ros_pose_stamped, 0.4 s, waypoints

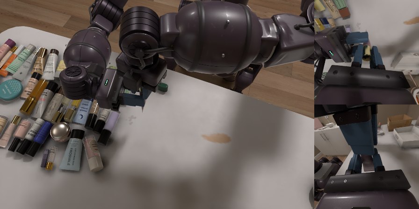R 725 -136 906, -16 99 0, 99 16 1, 30. L 729 -130 944, 1 -1 -100, 15 99 -1, 21. Camera 1011 0 1423, -46 -15 -88, -34 94 2
right_pose: {position: {x: 0.7255, y: -0.1361, z: 0.9064}, orientation: {x: -0.456, y: -0.542, z: -0.460, w: 0.535}}
right_gripper: {position: 0.0297}
left_pose: {position: {x: 0.7291, y: -0.1305, z: 0.9441}, orientation: {x: 0.076, y: 0.997, z: -0.005, w: 0.005}}
left_gripper: {position: 0.0211}

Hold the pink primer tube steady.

right_pose: {position: {x: 0.7298, y: -0.1382, z: 0.9062}, orientation: {x: -0.418, y: -0.573, z: -0.418, w: 0.568}}
right_gripper: {position: 0.0209}
left_pose: {position: {x: 0.7272, y: -0.1292, z: 0.9430}, orientation: {x: 0.509, y: 0.861, z: 0.001, w: 0.000}}
left_gripper: {position: 0.0113}
